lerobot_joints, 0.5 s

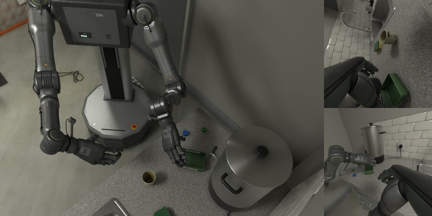R joints 78 -2 31 63 -89 -18, 725 155 1100, -56 32 -77, 50 87 0, 112, tips 18 -9 148, 25 121 149, 5 120 149, -15 121 145, -33 121 124. L joints 30 28 109 -3 -95 -18, 694 482 1008, 9 64 -76, -99 14 0, 112, tips 18 9 148, 25 -120 150, 5 -121 149, -15 -121 145, -33 -119 124. Torso joints 769. Camera 1226 389 2210, -54 -1 -84, -6 100 3
{"right_j1.pos": 78.1, "right_j2.pos": -2.3, "right_j3.pos": 31.0, "right_j4.pos": 63.3, "right_j5.pos": -88.8, "right_j6.pos": -17.8, "right_grip.pos": 98, "right_thumb_x.pos": 17.8, "right_thumb_y.pos": -9.4, "right_thumb_z.pos": 147.9, "right_index_x.pos": 25.1, "right_index_y.pos": 120.6, "right_index_z.pos": 149.0, "right_middle_x.pos": 4.7, "right_middle_y.pos": 120.3, "right_middle_z.pos": 149.1, "right_ring_x.pos": -14.9, "right_ring_y.pos": 121.2, "right_ring_z.pos": 144.7, "right_little_x.pos": -33.4, "right_little_y.pos": 120.6, "right_little_z.pos": 123.6, "left_j1.pos": 29.7, "left_j2.pos": 28.4, "left_j3.pos": 108.7, "left_j4.pos": -2.6, "left_j5.pos": -95.1, "left_j6.pos": -18.1, "left_grip.pos": 98, "left_thumb_x.pos": 17.8, "left_thumb_y.pos": 9.1, "left_thumb_z.pos": 147.9, "left_index_x.pos": 25.0, "left_index_y.pos": -120.3, "left_index_z.pos": 149.7, "left_middle_x.pos": 4.9, "left_middle_y.pos": -120.7, "left_middle_z.pos": 149.2, "left_ring_x.pos": -14.8, "left_ring_y.pos": -121.2, "left_ring_z.pos": 144.7, "left_little_x.pos": -33.0, "left_little_y.pos": -119.4, "left_little_z.pos": 124.3, "t1.pos": 769.2}

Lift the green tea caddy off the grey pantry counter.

{"right_j1.pos": 78.1, "right_j2.pos": -2.3, "right_j3.pos": 30.8, "right_j4.pos": 63.3, "right_j5.pos": -88.7, "right_j6.pos": -17.9, "right_grip.pos": 98, "right_thumb_x.pos": 17.8, "right_thumb_y.pos": -8.8, "right_thumb_z.pos": 147.5, "right_index_x.pos": 25.0, "right_index_y.pos": 120.2, "right_index_z.pos": 149.0, "right_middle_x.pos": 4.7, "right_middle_y.pos": 120.5, "right_middle_z.pos": 149.1, "right_ring_x.pos": -14.9, "right_ring_y.pos": 121.1, "right_ring_z.pos": 144.7, "right_little_x.pos": -33.4, "right_little_y.pos": 120.9, "right_little_z.pos": 123.4, "left_j1.pos": 28.1, "left_j2.pos": 29.1, "left_j3.pos": 107.6, "left_j4.pos": -1.4, "left_j5.pos": -91.9, "left_j6.pos": -17.3, "left_grip.pos": 98, "left_thumb_x.pos": 17.9, "left_thumb_y.pos": 8.4, "left_thumb_z.pos": 148.4, "left_index_x.pos": 24.9, "left_index_y.pos": -119.4, "left_index_z.pos": 149.8, "left_middle_x.pos": 4.9, "left_middle_y.pos": -120.9, "left_middle_z.pos": 149.2, "left_ring_x.pos": -14.7, "left_ring_y.pos": -121.4, "left_ring_z.pos": 144.7, "left_little_x.pos": -33.0, "left_little_y.pos": -119.5, "left_little_z.pos": 124.5, "t1.pos": 769.2}
